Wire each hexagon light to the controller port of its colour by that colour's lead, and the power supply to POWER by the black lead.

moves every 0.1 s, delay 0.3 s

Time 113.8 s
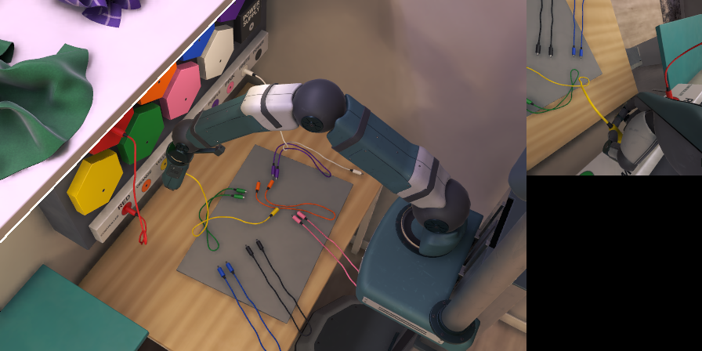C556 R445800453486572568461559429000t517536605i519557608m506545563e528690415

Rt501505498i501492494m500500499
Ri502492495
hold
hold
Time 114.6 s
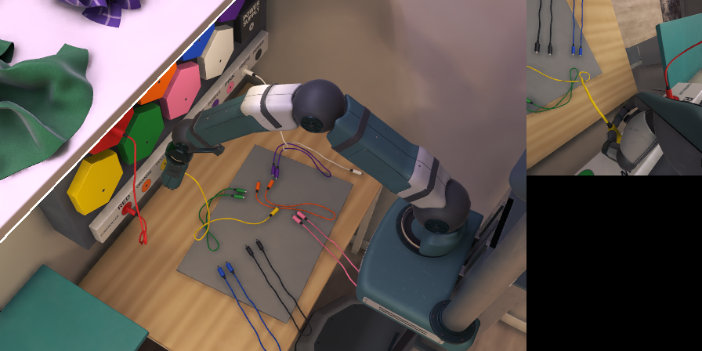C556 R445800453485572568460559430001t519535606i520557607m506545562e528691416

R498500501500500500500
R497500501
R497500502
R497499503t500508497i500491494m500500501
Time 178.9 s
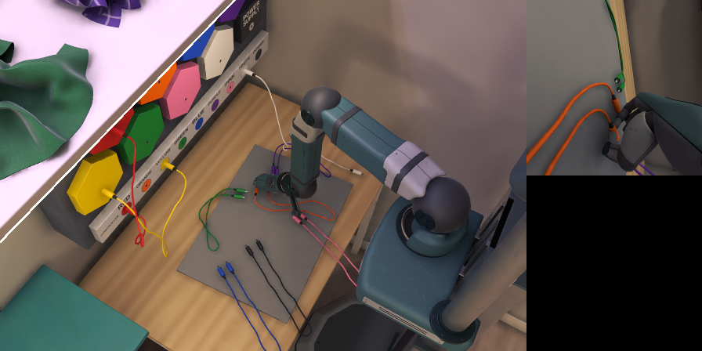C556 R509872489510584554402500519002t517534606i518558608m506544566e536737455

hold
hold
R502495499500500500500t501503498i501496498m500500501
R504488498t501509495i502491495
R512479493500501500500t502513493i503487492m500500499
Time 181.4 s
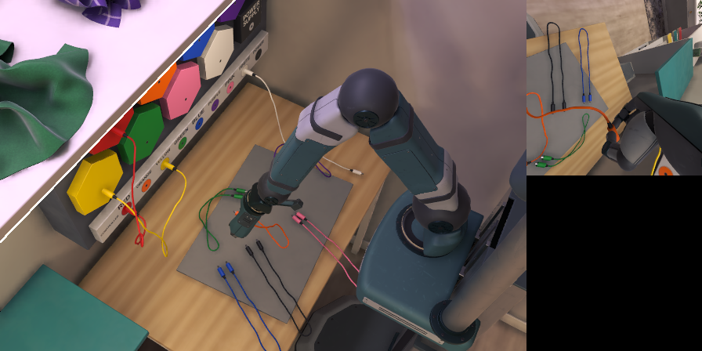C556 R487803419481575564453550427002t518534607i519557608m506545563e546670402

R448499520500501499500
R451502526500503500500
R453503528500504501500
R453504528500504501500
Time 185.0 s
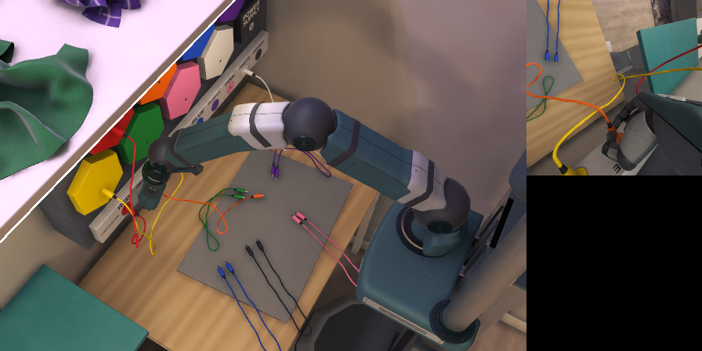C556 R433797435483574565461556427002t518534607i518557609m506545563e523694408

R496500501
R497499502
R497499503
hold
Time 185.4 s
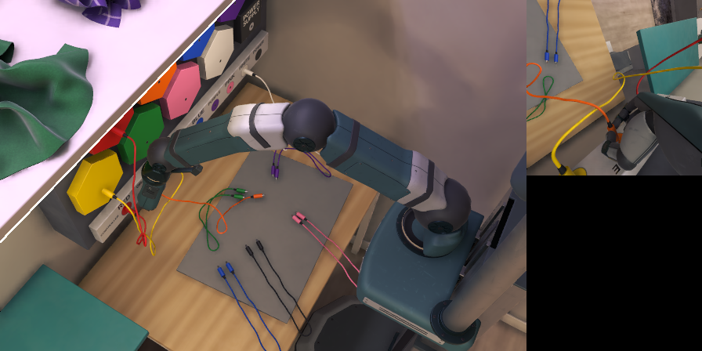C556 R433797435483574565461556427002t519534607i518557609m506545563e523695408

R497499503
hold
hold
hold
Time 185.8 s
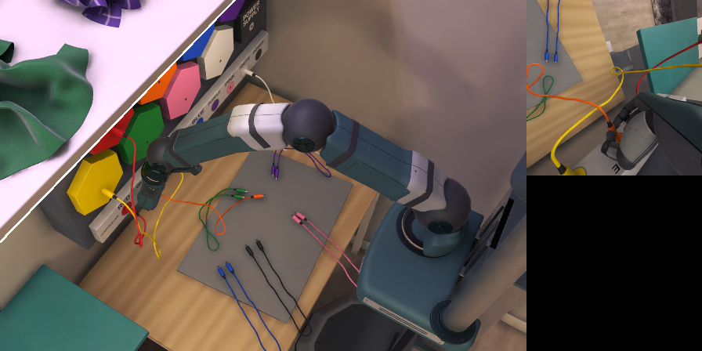C556 R432798435484574565461556427001t519535607i518557609m506545563e523695408

hold
hold
hold
hold
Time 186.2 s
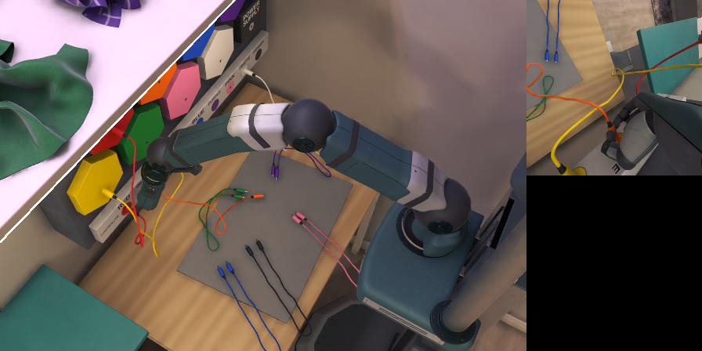C556 R432798435484574565461556427001t519535607i518557609m506545563e523695408

hold
R497500503
hold
R496500503
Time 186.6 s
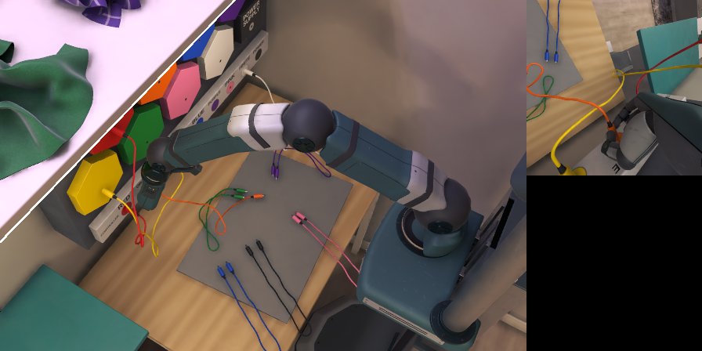C556 R432798435484574565461556427001t519535607i518557609m506545563e523695408

hold
R496499503
hold
hold
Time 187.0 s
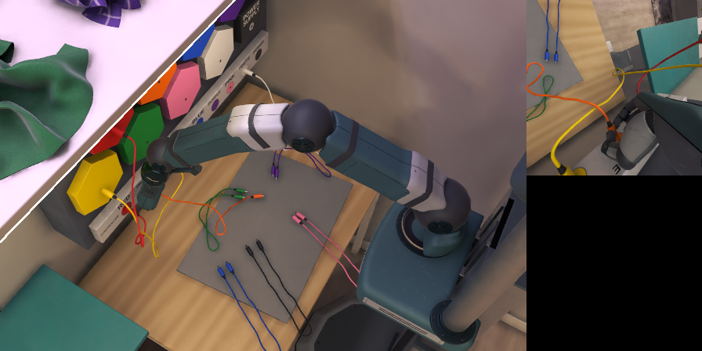C556 R432798436484574565461556427001t519535607i519557609m506545563e522696408

hold
R497499503500499500500
R497499503500499499500
R497499503500499499500
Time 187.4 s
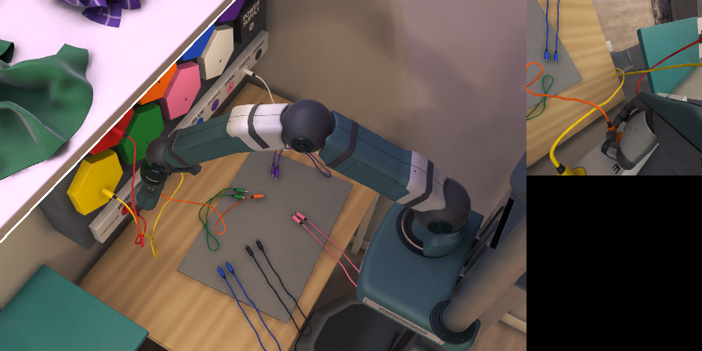C556 R432798436484574565461556427001t519535607i519557609m506545563e522696408

R496499503500498499500
R496498503500498499500
R496498503500498499500
hold
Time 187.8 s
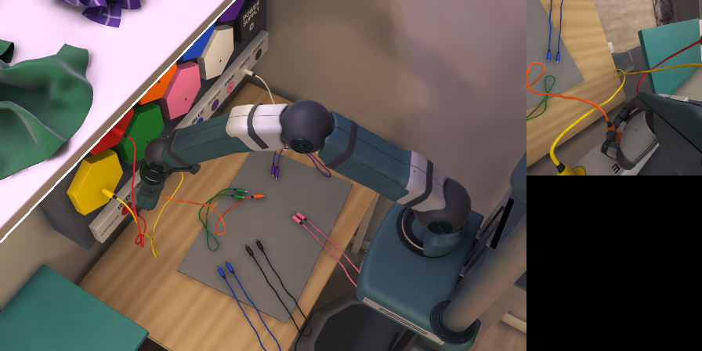C556 R432798436484574565464557426001t520535607i519557609m506545563e522697408

R496499503500500500500
hold
hold
R498499501
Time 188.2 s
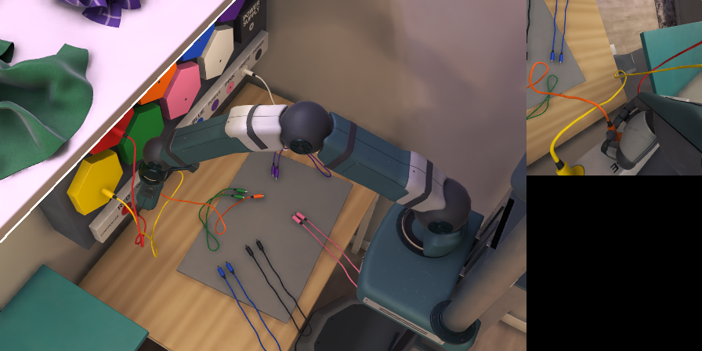C556 R432798436484574565466558426001t520535607i519557609m506545563e522697408

R500499501t499516490i503484490
Rt500506497i501494497
Rt500499500i500501500
Rt500496500i499503500
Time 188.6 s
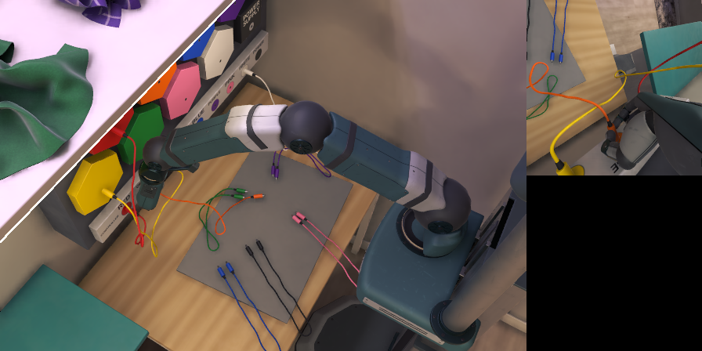C556 R432798436484574565466558426001t520535607i518557609m506545563e522697408

Rt500494500i499505500
R500500500t499494500i499506499m500499505
Rt499499499m500499506
Rt498501499i500502499m500500506
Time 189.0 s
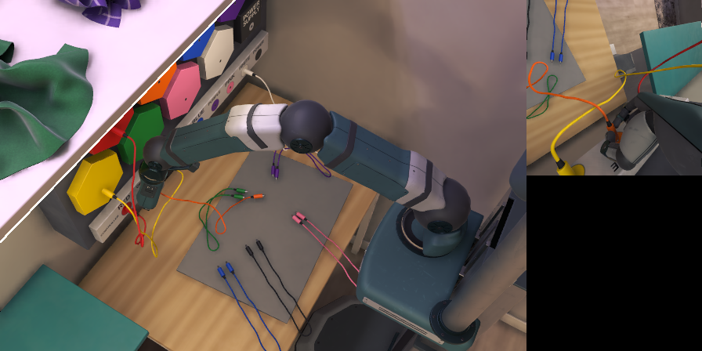C556 R432798436483574565466558426004t520533607i518559609m506545563e522697408

R500500500m500500506
Ri500499500m500500505
Rm500499504
Rm500500502
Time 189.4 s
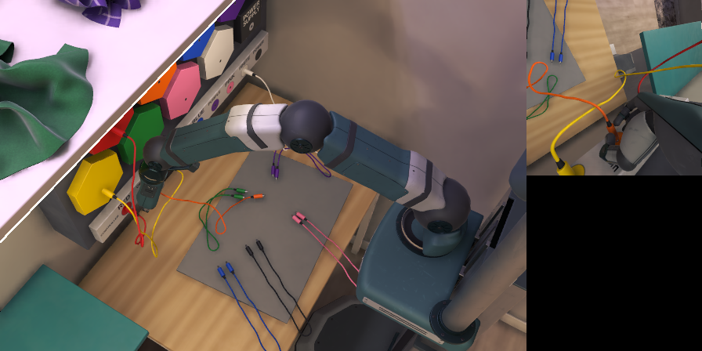C556 R432798436484574565466557426009t518530607i518564608m506544569e522697408

hold
Rm500500501
R501502500
R502503501t500505500i501495500
R502503501
Ri501495500
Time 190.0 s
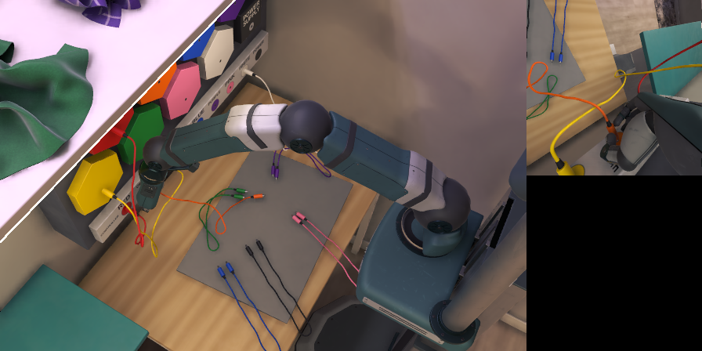C556 R432798436484574565466557426008t518531606i518564608m506544574e522697408

Rt500498500i500495500
Rt501504497i501493496m500500499
Rt501512493i502487492m500500497
Rt503519489i504484488
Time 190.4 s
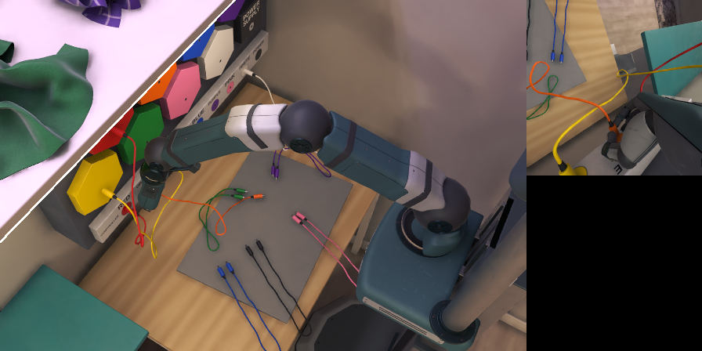C556 R432799436484574565466558426002t518534607i518560608m506543574e522697408

Rt502518490i503485490m500500497
Rt502519489i504483489m500500497
Rm500500497
Rm500500497
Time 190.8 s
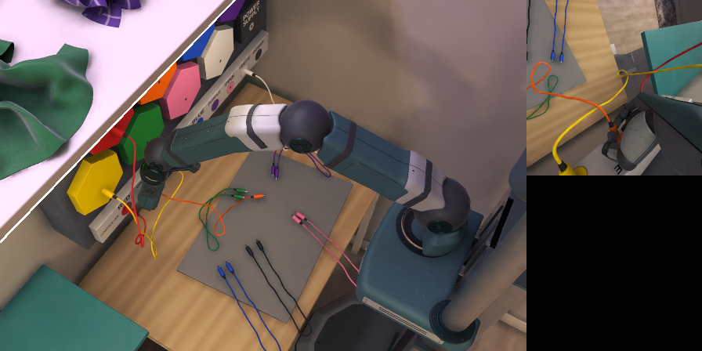C556 R432799436484574565466558426001t518534606i518557607m506544572e522697409

Rm500500497
hold
Rm500500497
R499499500500499500500
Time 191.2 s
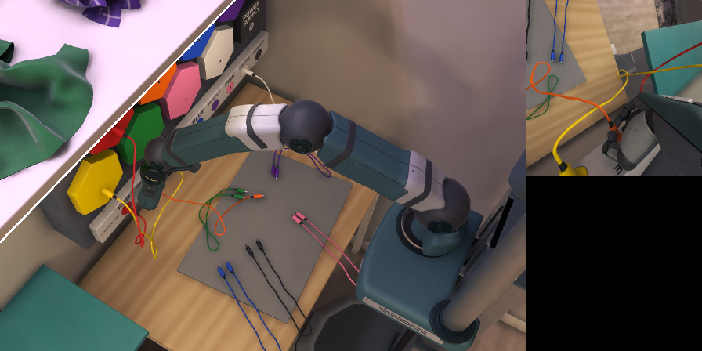C556 R432799436484574565466558426000t518535606i518557607m507544568e522697409

R497498501500498499500
R495498502m500501498
R494498503
R492499504500500500500
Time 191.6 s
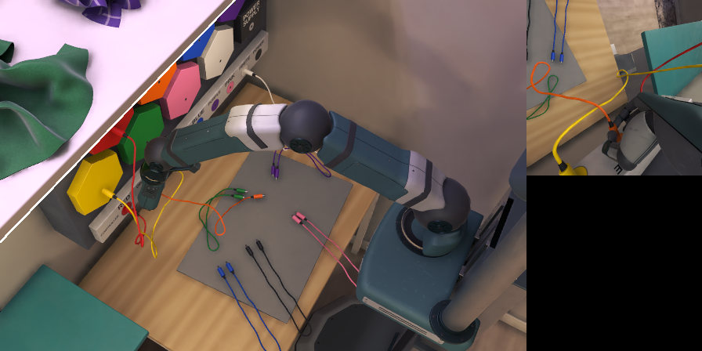C556 R432799436484574565466558426000t518535606i518557608m507544565e522697409

R491499505
hold
R494498504
R494498504
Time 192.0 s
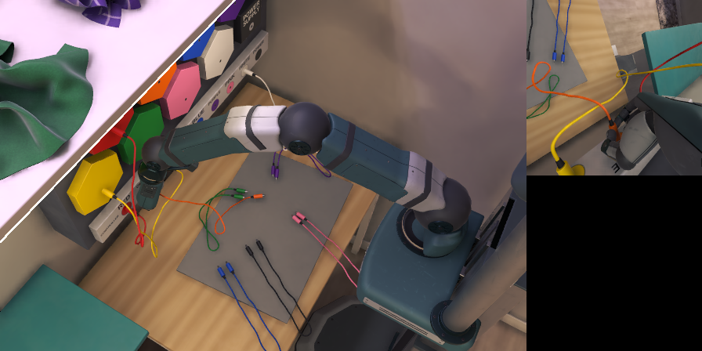C556 R431799436484574565468558425000t521536606i518557607m507545563e521699409

hold
hold
hold
hold
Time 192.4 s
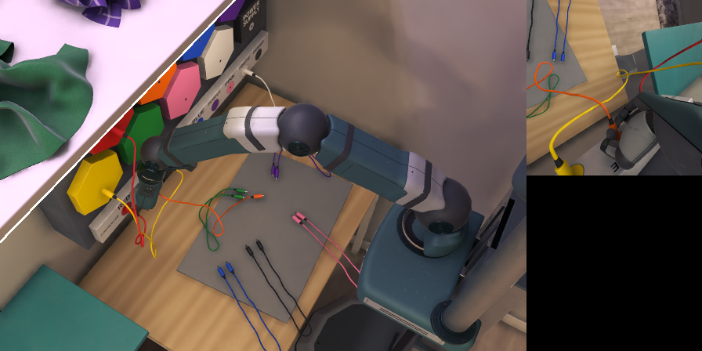C556 R431799437484574565468558425000t521536605i519557607m507545563e521700409

R494498504500499499500
R494498504501497498500
R494499504501496497500
R495498504500497497500
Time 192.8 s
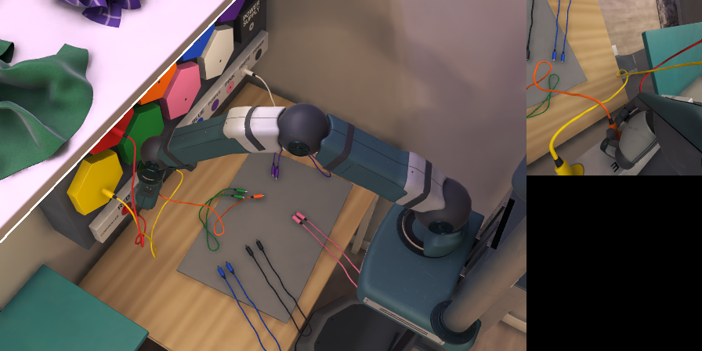C556 R431799437484574565468558425000t522536605i519557607m507545563e520700409

R495499504500497497500
R494499504500498498500
R494499504500499499500
hold
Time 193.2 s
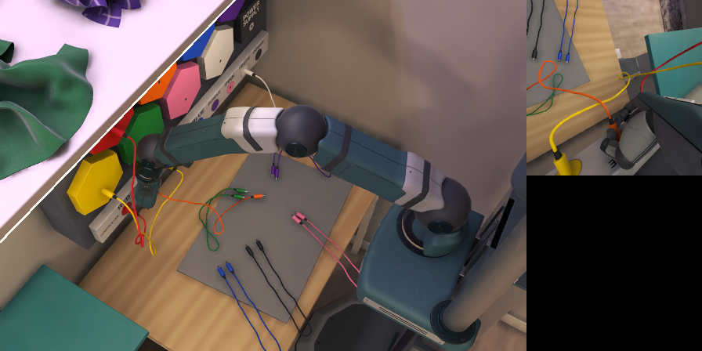C556 R430799437484574565474560424000t522536605i519557607m507545563e519701409

hold
R497499502
R500499501t499513493i503486492
Rt500505498i501495498
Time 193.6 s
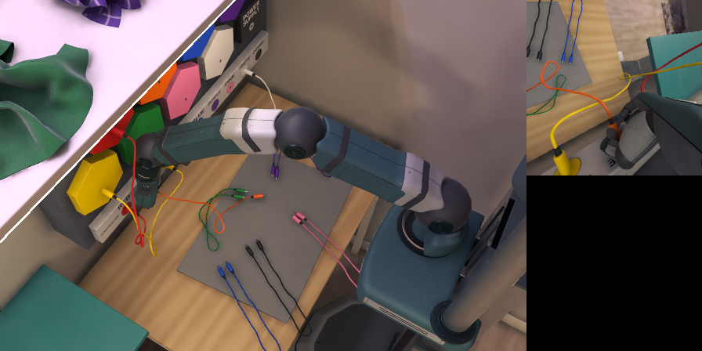C556 R430798437484575564478561424000t522536605i519557607m507545563e519703409

Rt500499500i500501500
R499500501t501496501i500503500
Rt500495501i499504500
Rt498491501i499508499m500499505
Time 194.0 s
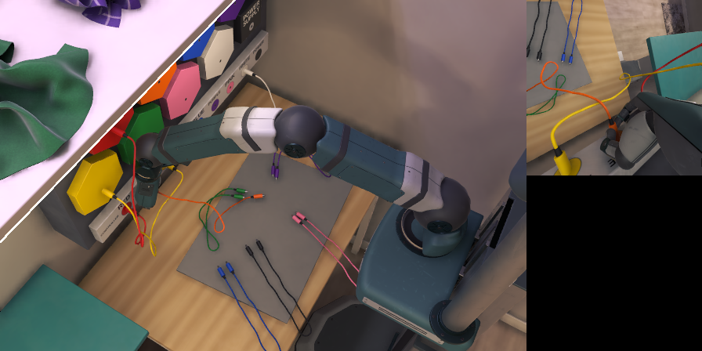C556 R430798437484575564477561424000t522536605i518558608m507545563e519702409

Rt496494501i499507500m500500506
Rt496497500m500500507
Ri500501501m500500506
Rm500499505
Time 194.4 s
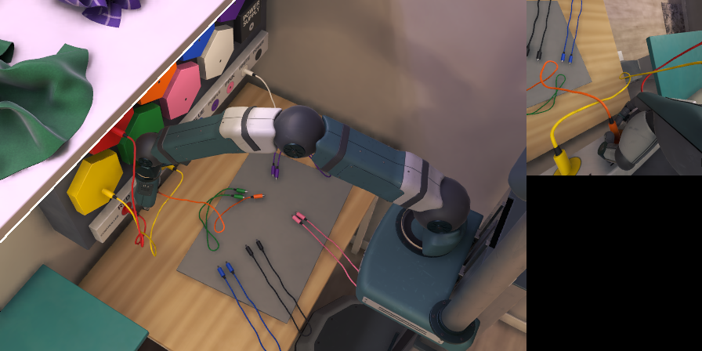C556 R430798438484575564477561424008t522531606i518563608m507544564e519702409

R500499499t499498500i500501500
R501497498t499497500
R501494496t498493500i499505500
R502490491i499505500
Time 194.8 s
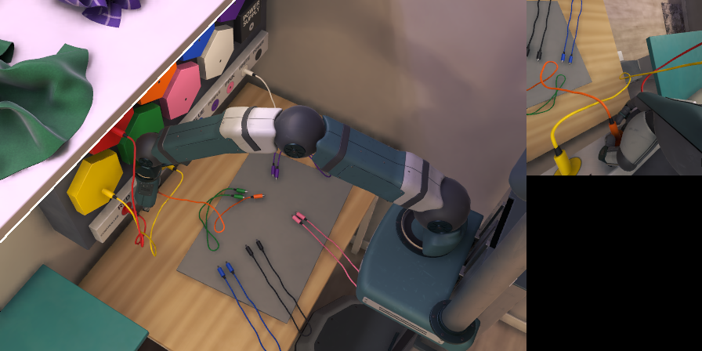C556 R430798437484575564477561424012t518527606i517567608m507543573e519702409

R505487487500499500500t499495500i499505500
R514490485500497500500t499491505i499510504
R524496484500496500500i499509504
R538499478500496500500
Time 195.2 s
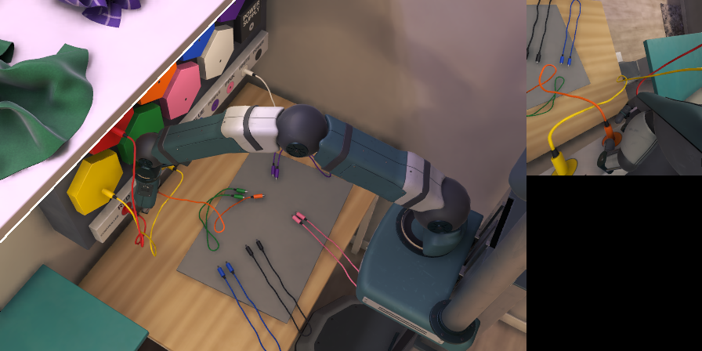C556 R431796435484575564477561424020t517522606i517571608m507543574e520700408

R549500471500496499500
R556500467500495499500
R558501466500495500500
R559503470499498500500
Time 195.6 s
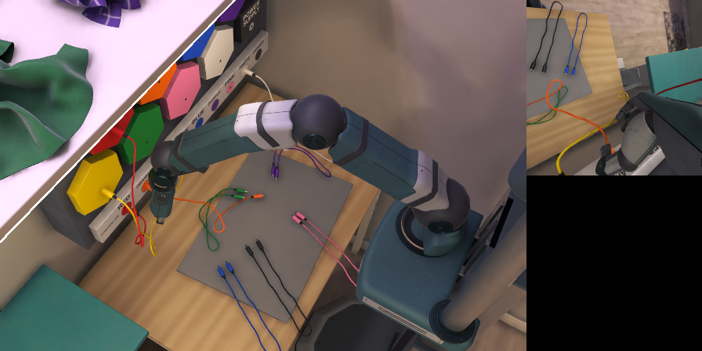C556 R443793426480575564482561423034t516513611i516581612m507543574e527689404

R558507476498503500500
R550515492496514502500
R539522509494524504500
R526527524493531505500
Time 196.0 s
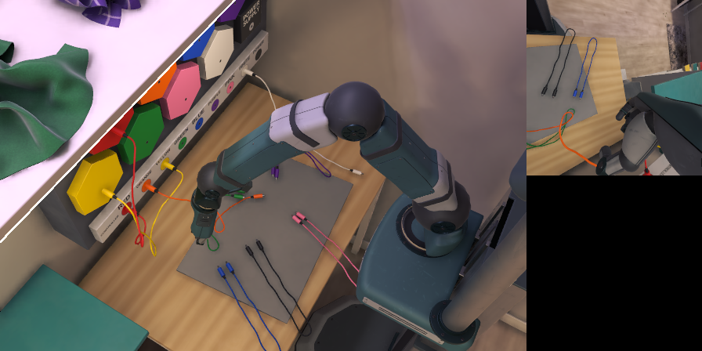C556 R468794413476575562485560422034t516513611i516581612m507543574e540674398

R516528533492535506500
R512528536492536507500
R512528537491537507500t501505495i501494495
R512528537491537508500t501512495i501488496
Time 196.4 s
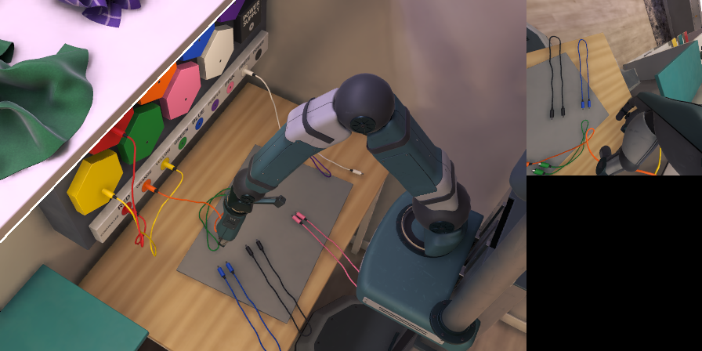C556 R484804419494579561453551428034t516513611i516581612m507543574e544671400

R512528538492536509500t501511496i501489497
R512528538492535509500t501509498i501494499
R513528538492535509500i500497500
R513528538492535510500t500500499i501495498
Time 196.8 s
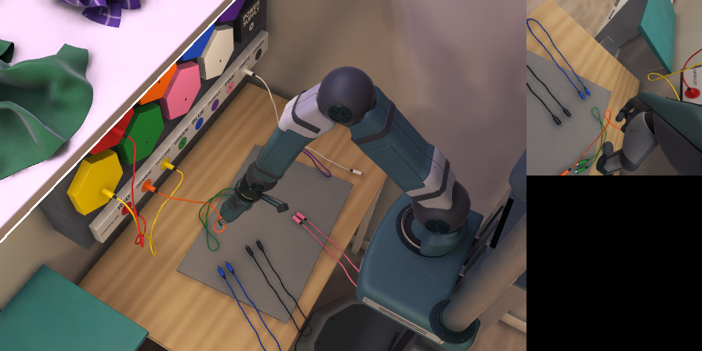C556 R489817433515587547416536460023t516520607i516573608m507543574e538677411

R513528538492535511500t499497500i500497500
R513528538492535512500t500501500
R513528538492534512500t500501500i500498500
R513529538492533513500t501510497i502491496m500500498
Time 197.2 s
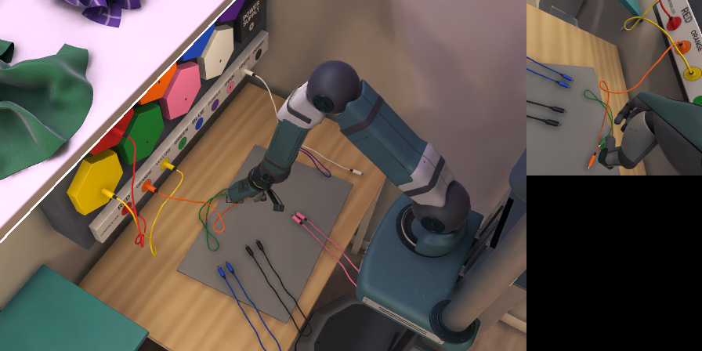C556 R495829448521595524402521505014t517525606i517567607m507543574e535687424

R514529537492533513500t500502499i500498499m500500501
R514529537492532514500t500500501i499503501
R513529537493531514500t500497502
R512532533494527513500
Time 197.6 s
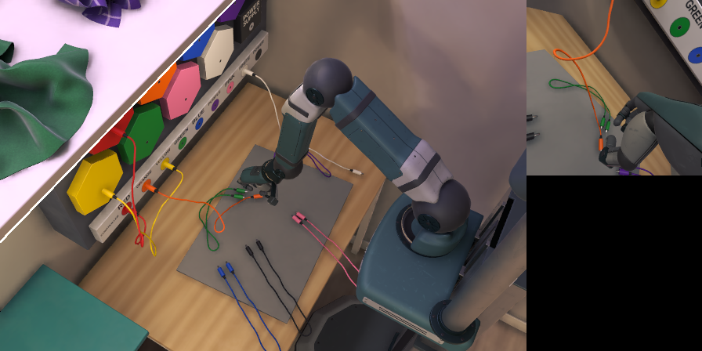C556 R500842463510599503415507551008t517529605i518562606m507543573e534699438

R511536527495522511500
R507534516498513507500
R503528506
R501516501
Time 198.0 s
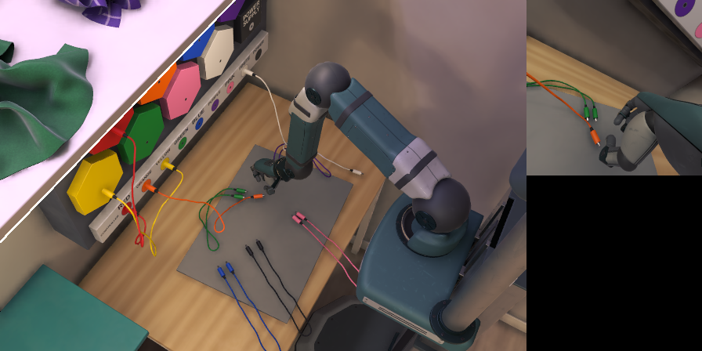C556 R503853475492599492440501580012t517528606i517566608m507543574e536713450

R501506500
hold
hold
R490503495500498500500
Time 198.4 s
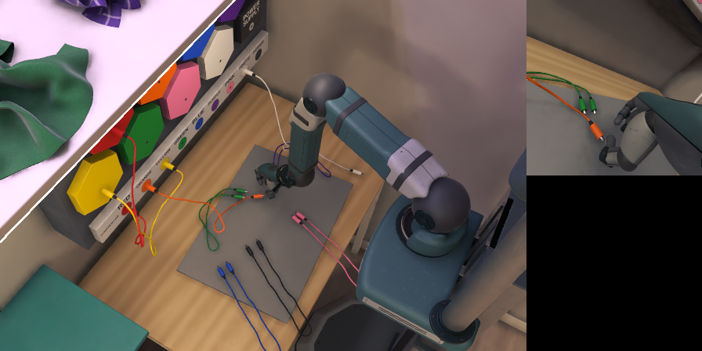C556 R504865479485598491450500586012t517528606i517567608m507543575e536726454

R482508491500496500500
R485514492500496499500
R491516496
R497514499
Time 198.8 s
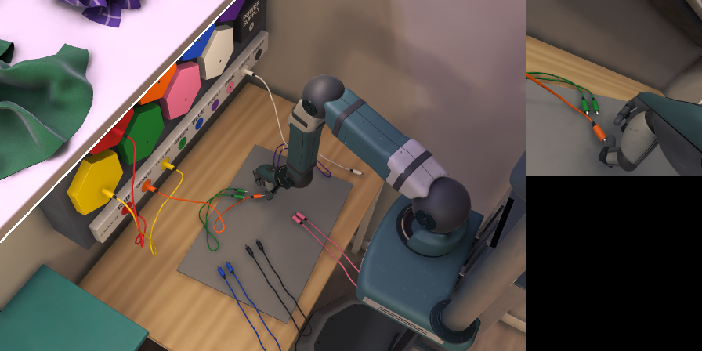C556 R503865479485598491449500586012t517527606i517567608m507543575e536727454

R499511499500500500500
hold
R500502500
hold
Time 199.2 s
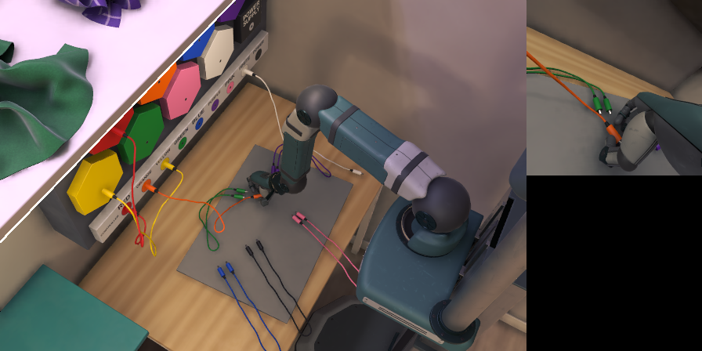C556 R499872477486598490445500584012t517527606i517567608m507543575e533733452

hold
Rt500505500i500495500
hold
hold
Ri500495500
